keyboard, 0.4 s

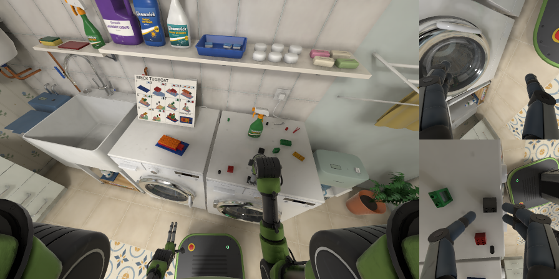R 217 681 310, 0 100 1, -24 1 -97, 46, tips 0 -32 146, 12 30 147, -12 31 147. L -220 1083 96, 0 69 72, 0 72 -69, 126, tips 0 75 145, 12 -74 147, -12 -74 147. Base. Head 0 52. Camera 1595, 0 78 62, 100 0 0

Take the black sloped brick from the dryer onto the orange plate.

R> a1 f16 s1 k1 e1 x1
